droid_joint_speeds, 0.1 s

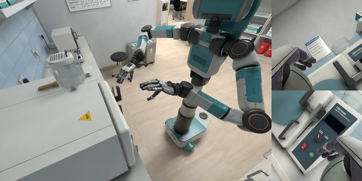R joints 75 66 -91 119 18 -32 66, 554 -173 1026, 43 17 -89, 80 40 46, 93, tips 15 -10 122, 21 103 119, 4 105 123, -13 106 120, -29 101 99. L joints 34 48 -55 129 -48 -54 88, 541 107 1141, 92 -16 -34, -34 6 -94, 93, tips 15 10 122, 21 -103 119, 4 -105 123, -13 -105 120, -29 -101 99. Torso joints 467. Camera 757 502 1566, -28 -69 -67, -90 43 -6

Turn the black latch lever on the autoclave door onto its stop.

[-0.01, 0.04, 0.01, 0.02, -0.01, 0.00, 0.00, 0.00, 0.000, 0.000, 0.000, 0.000, 0.000, 0.000, 0.000, 0.000, 0.000, 0.000, 0.000, 0.000, 0.000, 0.000, 0.000, -0.04, 0.04, 0.01, 0.12, 0.01, -0.05, -0.04, 0.00, 0.000, 0.000, 0.000, 0.000, 0.000, 0.000, 0.000, 0.000, 0.000, 0.000, 0.000, 0.000, 0.000, 0.000, 0.000, 0.000]
